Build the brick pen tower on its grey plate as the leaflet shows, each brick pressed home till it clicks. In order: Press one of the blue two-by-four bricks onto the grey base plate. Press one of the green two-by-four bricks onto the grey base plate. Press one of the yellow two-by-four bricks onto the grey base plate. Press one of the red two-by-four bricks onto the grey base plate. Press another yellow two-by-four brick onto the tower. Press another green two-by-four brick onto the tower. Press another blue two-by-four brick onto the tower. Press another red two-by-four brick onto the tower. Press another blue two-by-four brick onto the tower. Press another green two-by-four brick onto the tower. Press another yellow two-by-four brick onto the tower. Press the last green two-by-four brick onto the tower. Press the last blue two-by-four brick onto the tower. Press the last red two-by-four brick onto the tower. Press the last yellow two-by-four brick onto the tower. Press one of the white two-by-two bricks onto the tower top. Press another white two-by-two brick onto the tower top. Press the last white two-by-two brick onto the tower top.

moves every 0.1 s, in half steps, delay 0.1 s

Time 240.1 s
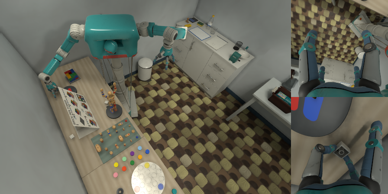C558 R287820463500600500406500466025t500482622i588500616m500521623r410500614e322743522 L549681442500600500401500484126t500573623i573500623m500427623r427500623e579660499

R464450518i495500503r506500504
R447468528502500499500i498500502r506500504
R453492527r506500503
R471508518i498500501
R486508508
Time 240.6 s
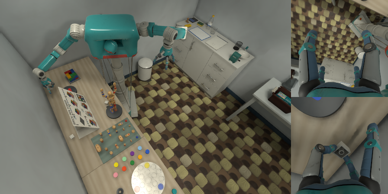C558 R278812469500600500406500466025t500482622i584500618m500521623r419500619e317738526 L549681442500600500401500484126t500573623i573500623m500427623r427500623e579660499

R497502502r504500502
R498500501i498500501r504500502
hold
hold
Ri498500501
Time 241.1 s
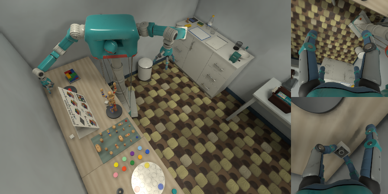C558 R276813469500600500406500466025t500482622i581500620m500521623r424500622e317738525 L549681442500600500401500484126t500573623i573500623m500427623r427500623e579660499

hold
hold
R501522502
R501544502
R502546499
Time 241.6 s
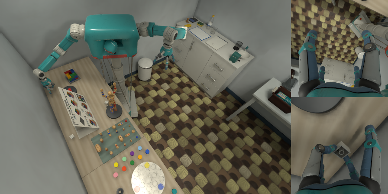C558 R277817469500600500406500466025t500482622i579500621m500521623r424500622e317738524 L549681442500600500401500484126t500573623i573500623m500427623r427500623e579660499

R500534500
R500522500
R501512502
R500506500
R498504501
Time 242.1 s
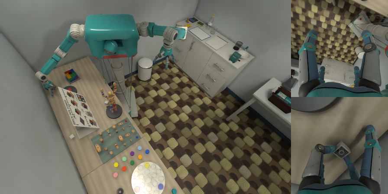C558 R277824469500600500406500466025t500482622i579500621m500521623r424500622e319741520 L549681442500600500401500484126t500573623i573500623m500427623r427500623e579660499

hold
hold
Rt500519490i499500500m500471483
R501496502t500507497m500489496
R501494502t500499500i501500500m500501500
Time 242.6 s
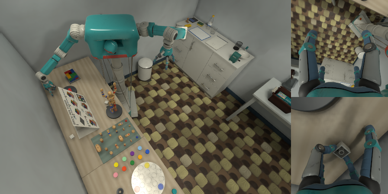C558 R277825469500600500406500466025t500482623i578500621m500521623r424500622e320741519 L549681442500600500401500484126t500573623i573500623m500427623r427500623e579660499

R500494500t500498500i501500500m500502500
R500494500t500497499m500503499
R500490500t500496499m500503499
R499474503t500487500i508500495m500511500r490500495
R498456501t500489501i509500494m500509501r486500492
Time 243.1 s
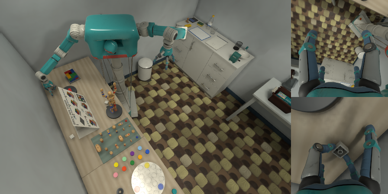C558 R277823469500600500406500466034t500477622i579500621m500525623r424500622e319741520 L549681442500600500401500484126t500573623i573500623m500427623r427500623e579660499

R500442500i510500494r484500490
R501438502i509500493m500503500r488500491
R501458502t500499500i509500493r492500494
Rr495500496
hold
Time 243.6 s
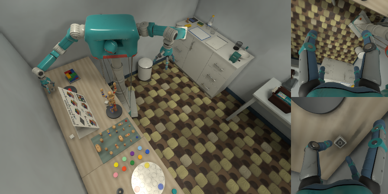C558 R277811469500600500406500466052t500467623i593500611m500533623r406500610e317737526 L549681442500600500401500484126t500573623i573500623m500427623r427500623e579660499

Ri502500498r499500499
hold
hold
Ri503500497r503500502
Rr511500508
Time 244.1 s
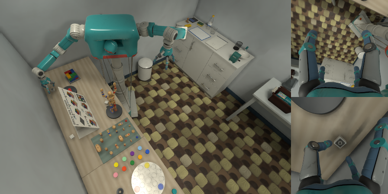C558 R277811469500600500406500466052t500467623i596500609m500533623r405500610e317737526 L549681442500600500401500484126t500573623i573500623m500427623r427500623e579660499

Ri502500498r508500506
Rr514500509
Rr515500508
Rr515500508
Rr516500506
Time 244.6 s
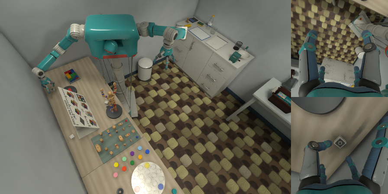C558 R277811469500600500406500466052t500467623i598500606m500533623r426500624e317737526 L549681442500600500401500484126t500573623i573500623m500427623r427500623e579660499

Rr516500505
Rr517500504
Rr517500503
Rr517500502
Rr517500501
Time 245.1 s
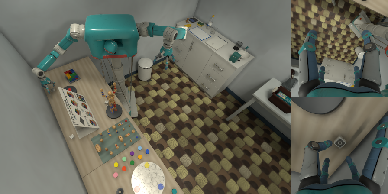C558 R277811469500600500406500466052t500467623i598500606m500533623r450500631e317737526 L549681442500600500401500484126t500573623i573500623m500427623r427500623e579660499

Rr517500500
Rr517500499
Rr517500498
Rr516500497
Rr516500496
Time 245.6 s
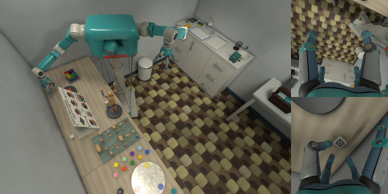C558 R277811469500600500406500466052t500467623i598500606m500533623r474500630e317737526 L549681442500600500401500484126t500573623i573500623m500427623r427500623e579660499

Rr516500495
Rr515500494
Rr515500493
Rr514500492
Rr514500492
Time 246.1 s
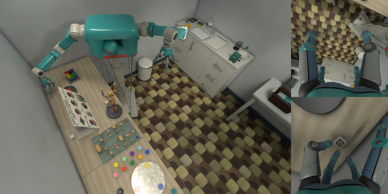C558 R277811469500600500406500466053t500467623i598500606m500533623r496500623e317737526 L549681442500600500401500484126t500573623i573500623m500427623r427500623e579660499

Rr513500491
Rr511500492
Rr507500493
Rr505500494
Rr503500495
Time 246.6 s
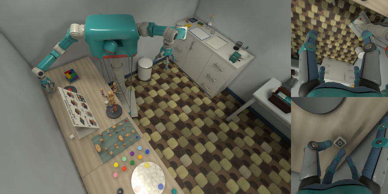C558 R277811469500600500406500466053t500467623i598500606m500533623r512500611e317737526 L549681442500600500401500484126t500573623i573500623m500427623r427500623e579660499

Rr503500495
Rr502500495
Rr502500495
Rr502500495
R498498501497504499500r502500495
R501498502489518505500r502500495
R505500504479534511500r501500495
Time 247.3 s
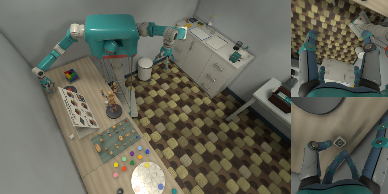C558 R277811469500600498405499469053t500467623i598500606m500533623r517500601e317737526 L549681442500600500401500484126t500573623i573500623m500427623r427500623e579660499

R506500506472540512500r501500495
R505500504471542513500r501500495
R504500502471542513500r501500495
R504500502472542512500r500500495
R506500501472542512500r500500495
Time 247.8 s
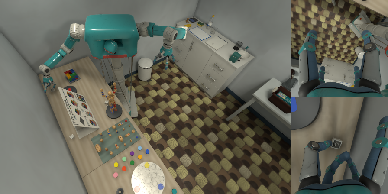C558 R277811469483596476402485509053t500467623i598500606m500533623r518500593e327744538 L549681442500600500401500484126t500573623i573500623m500427623r427500623e579660499

R506500501473540514500r500500495
R504500502473540514500r500500495
R504500500471542513500r500500495
R504502500471542513500r500500495
R504502500472542512500r500500495
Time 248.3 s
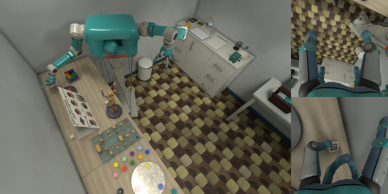C558 R278812469460584464416481550053t500467623i598500606m500533623r518500586e344752543 L549681442500600500401500484126t500573623i573500623m500427623r427500623e579660499

R504500500472542512500r499500495
R504500500473542514500r499500495
R504502500473542514500r499500497
R504502500472542515500
R504502500472542515500
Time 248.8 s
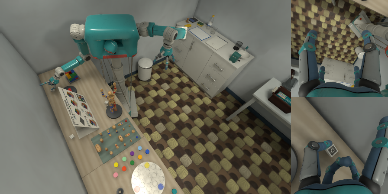C558 R279812469436568465445490583053t500467623i598500606m500533623r517500579e366761534 L549681442500600500401500484126t500573623i573500623m500427623r427500623e579660499

R504504500474538511500
R506516501485522507500
R501528502
R498536501
R498536501
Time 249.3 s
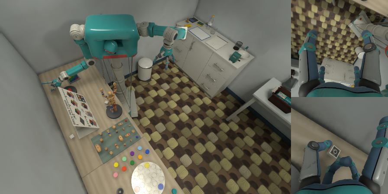C558 R279817469424558471464500593053t500467623i598500606m500533623r517500579e380763520 L549681442500600500401500484126t500573623i573500623m500427623r427500623e579660499

R499536503
R500532500
R500518500
R498504501
hold
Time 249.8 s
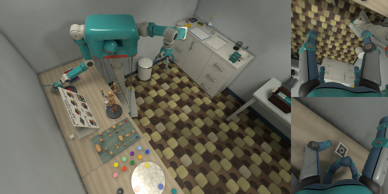C558 R279825469424558471464500593053t500467623i598500606m500533623r517500579e378763516 L549681442500600500401500484126t500573623i573500623m500427623r427500623e579660499

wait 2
Rt500511502m500494502
Rt500510503
Rt500511502m500494502
Rt500514498m500493501
Rm500492500
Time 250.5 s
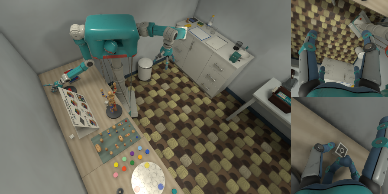C558 R279825469424558471464500593039t500477626i598500606m500529625r517500579e378763516 L549681442500600500401500484126t500573623i573500623m500427623r427500623e579660499

Rm500491499
Rt500507498m500490499
Rt500510497m500489498
Rt500514495
Rt500515493
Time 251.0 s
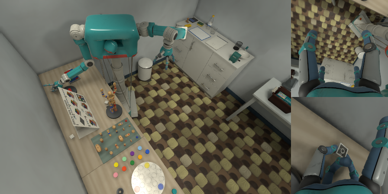C558 R279825469424558471464500593027t500485625i598500606m500526627r517500579e378763516 L549681442500600500401500484126t500573623i573500623m500427623r427500623e579660499

Rt500516492
Rt500514491
R501498502
R499488503
R499476503e502500515
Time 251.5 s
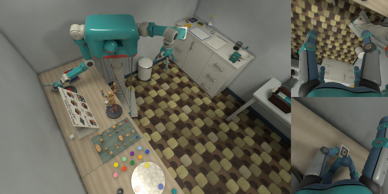C558 R280825469424558471464500593026t500493621i598500606m500532629r517500579e378763516 L549681442500600500401500484126t500573623i573500623m500427623r427500623e579660499

R500464500e504500518
R499462503501502497500e503500520
R500472507507502481500e485500526
R502484515514500466500
R503490517516498457500
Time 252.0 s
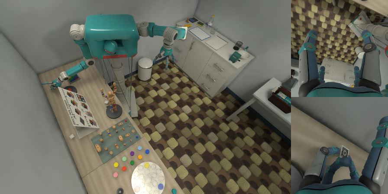C558 R280818470427563473465500594026t500494620i598500606m500533629r517500579e378763521 L549681442500600500401500484126t500573623i573500623m500427623r427500623e579660499

R505492516517500454500
R505492516517500454500
R505492516517500454500
R503494517518500456500
R503494517518500456500
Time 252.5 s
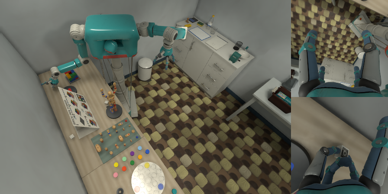C558 R282816475460590485465500594026t500494620i598500606m500533629r517500579e364762523 L549681442500600500401500484126t500573623i573500623m500427623r427500623e579660499

R503494517518500456500
R502494518518500456500
R502494518517500454500
R503494517517500454500
R503494517518500456500
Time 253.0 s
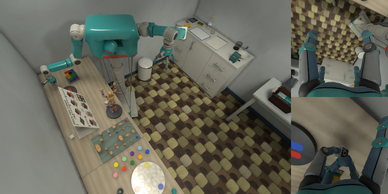C558 R283816479500600500465500593026t500494620i598500606m500533629r517500579e346758516 L549681442500600500401500484126t500573623i573500623m500427623r427500623e579660499

R503496517515502460500
R502510511510502475500
R500526504
R501528502
R499522503
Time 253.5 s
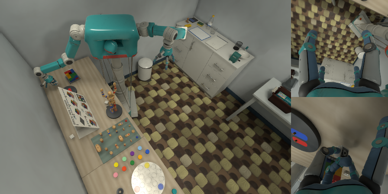C558 R285818482528595510465500594026t500494620i598500606m500533629r517500579e333751509 L549681442500600500401500484126t500573623i573500623m500427623r427500623e579660499

R498516501
R500510500
hold
hold
hold
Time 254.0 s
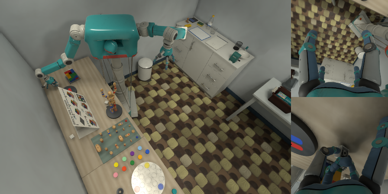C558 R285822482528596510465500594026t500494620i598500606m500533629r517500579e333751508 L549681442500600500401500484126t500573623i573500623m500427623r427500623e579660499

Rt500491498m500506498
Rt500488501
Rt500488501m500506498
Rt500489500m500506498
Rt500489499m500502498
Rt500487501m500498498
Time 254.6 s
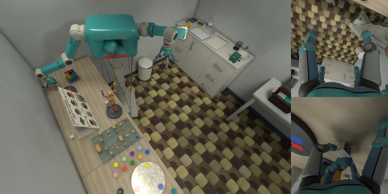C558 R285822482528596510465500594044t500481621i598500606m500538626r517500579e333751508 L549681442500600500401500484126t500573623i573500623m500427623r427500623e579660499

Rt500489503m500495498
Rm500495498
hold
hold
R498484501
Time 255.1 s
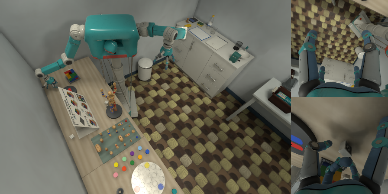C558 R285822482528596510465500594053t500467623i598500606m500534623r517500579e333751508 L549681442500600500401500484126t500573623i573500623m500427623r427500623e579660499

R498466501
R501448502
R501440502498500501500
R501450502493500516500
R503466501489500528500
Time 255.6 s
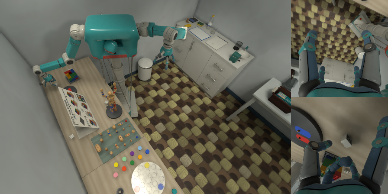C558 R285811482525596509465500594053t500467623i598500606m500534623r517500579e335752510 L549681442500600500401500484126t500573623i573500623m500427623r427500623e579660499

R507474503486500534500e556526545
R506476501486500534500
R504484502492500521500
hold
hold
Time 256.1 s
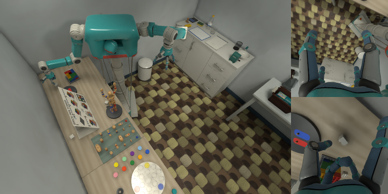C558 R285806483500600500465500594053t500467623i598500606m500534623r517500579e347758520 L549681442500600500401500484126t500573623i573500623m500427623r427500623e579659499

hold
R500498500
hold
hold
hold
hold
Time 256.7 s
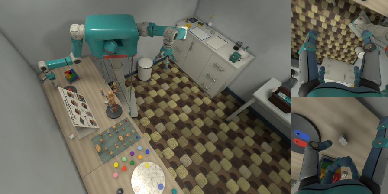C558 R285806482500600500465500594053t500467623i598500606m500534623r517500579e347758520 L549681442500600500401500484126t500573623i573500623m500427623r427500623e579659499

hold
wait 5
R499502503494502518500
R500508504489504535500
R501508506488506541500
R501508506488506541500
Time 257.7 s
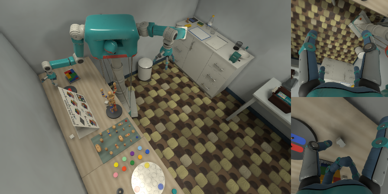C558 R285807483484599495467499594053t500467623i598500606m500534623r517500579e353760523 L549681442500600500401500484126t500573623i573500623m500427623r427500623e579659499

R500510504488506541500
R498510504488506541500
R499508506488506541500
R500508504488504541500
R499510503488504541500
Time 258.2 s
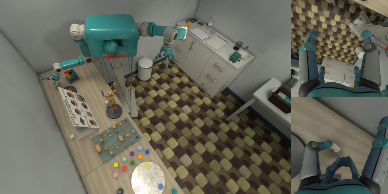C558 R284810484448584487473499596053t500467623i598500606m500534623r517500579e372762529 L549681442500600500401500484126t500573623i573500623m500427623r427500623e579659499

R499512503488506538500
R499520503491504524500
R501530502
R500536500
R497536499
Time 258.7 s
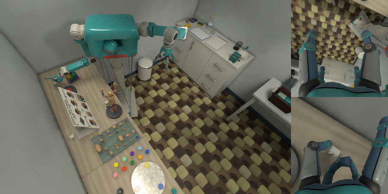C558 R283816484430569483476500597053t500467623i598500606m500534623r517500579e383761528 L549681442500600500401500484126t500573623i573500623m500427623r427500623e579659499

R498536501
R501534502
R500520500
hold
hold
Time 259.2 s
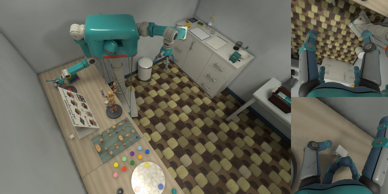C558 R283824484430570483476500597053t500467623i598500606m500534623r517500579e381762525 L549681442500600500401500484126t500573623i573500623m500427623r427500623e579659499

hold
Rt500511502m500494502
Rt500510503
Rt500511502m500494502
Rt500514498m500493501
Rm500492500
Rm500491499
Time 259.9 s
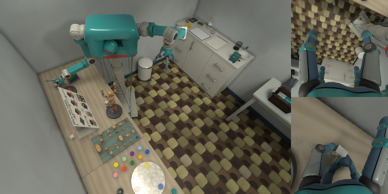C558 R283824484430570483476500597034t500480625i598500606m500528626r517500579e381762525 L549681442500600500401500484126t500573623i573500623m500427623r427500623e579659499

Rt500507498m500490498
Rt500509497m500489498
Rt500513496
Rt500515494
Rt500515493
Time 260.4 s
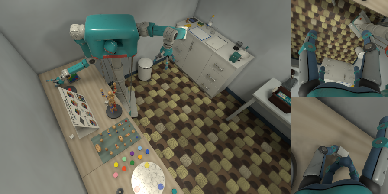C558 R283824484430570483476500597027t500487624i598500606m500527627r517500579e381762525 L549681442500600500401500484126t500573623i573500623m500427623r427500623e579659499

Rt500514492
R499498503
R499488503
R499476503e501498516
R500464500e502498518
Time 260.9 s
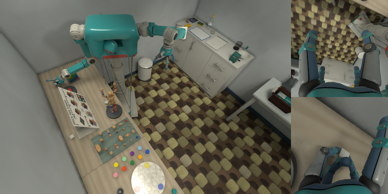C558 R283823485430570483476500597026t500492622i598500606m500531628r517500579e382762525 L549681442500600500401500484126t500573623i573500623m500427623r427500623e579659499

R498462501501500497500e498498513
R497474499505500481500e475502509
R494488499507500463500
R493494500511500453500
R494496499513498452500
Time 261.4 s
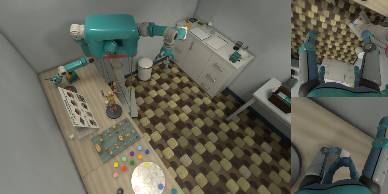C558 R283817485441579486476500597026t500493622i598500606m500532628r517500579e376762529 L549681442500600500401500484126t500573623i573500623m500427623r427500623e579660499

R494496499511500453500
R496496500513500452500
R496496500513500452500
R494498499511500453500
R494498501511500453500
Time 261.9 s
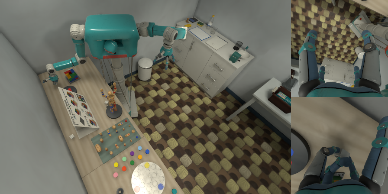C558 R283816484481598495476500597026t500493622i598500606m500532628r517500579e356761523 L549681442500600500401500484126t500573623i573500623m500427623r427500623e579660499

R493496500513500452500
R493498500514500454500
R494500499511500458500
R498512501506500472500
R499526503
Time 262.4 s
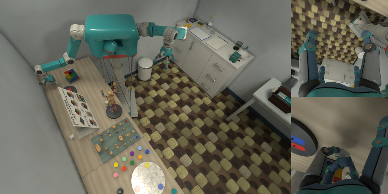C558 R282816484525597506476500597026t500493622i598500606m500532628r517500579e334752511 L549681442500600500401500484126t500573623i573500623m500427623r427500623e579660499

R501528502
R501522502
R498516501
R498510501
hold
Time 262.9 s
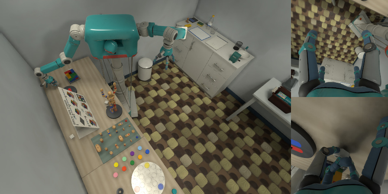C558 R282823484529595507476500597026t500493622i598500606m500532628r517500579e330749508 L549681442500600500401500484126t500573623i573500623m500427623r427500623e579660499

hold
hold
Rt500491498m500506498
Rt500489500
Rt500488501m500506498
Rt500489500m500506498
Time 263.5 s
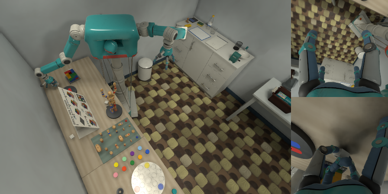C558 R282823484529596507476500597033t500487620i598500606m500534627r517500579e330749508 L549681442500600500401500484126t500573623i573500623m500427623r427500623e579660499

Rt500489499m500501498
Rt500488500m500498498
Rt500490502m500495498
Rt500493502
hold
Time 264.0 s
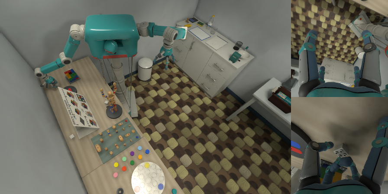C558 R282823484529596507476500597053t500470622i598500606m500536624r517500579e330749508 L549681442500600500401500484126t500573623i573500623m500427623r427500623e579660499

hold
R500484500
R500468500
R501450502
R501440502499500503500
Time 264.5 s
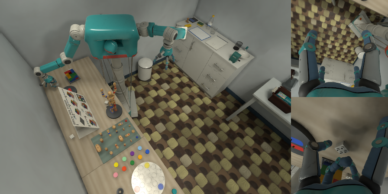C558 R282819484529596507476500597053t500467623i598500606m500534624r517500579e331750509 L549681442500600500401500484126t500573623i573500623m500427623r427500623e579660499

R503448501496500517500
R506466501493500530500
R507474503492500536500
R504476502491500534500
R503484501494500520500
